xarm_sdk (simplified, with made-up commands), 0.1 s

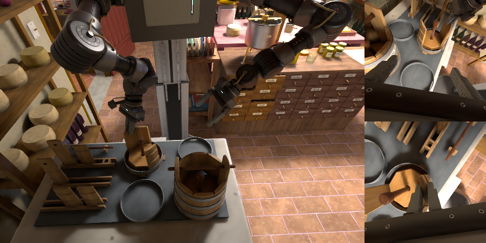R 364 -235 156, 22 -29 -93, -79 -62 0, 11. L 416 75 255, 11 -76 -64, -99 -14 0, 110. Base. Camera 973 -92 774, -71 10 -70, 16 99 -1
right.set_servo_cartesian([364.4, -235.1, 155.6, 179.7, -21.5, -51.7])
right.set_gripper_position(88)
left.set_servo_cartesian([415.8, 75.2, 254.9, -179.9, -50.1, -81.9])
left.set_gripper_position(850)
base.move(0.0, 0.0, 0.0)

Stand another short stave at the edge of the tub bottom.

right.set_servo_cartesian([364.6, -235.0, 148.5, 179.7, -21.5, -51.8])
right.set_gripper_position(4)
left.set_servo_cartesian([415.8, 74.8, 254.9, -179.9, -50.1, -81.9])
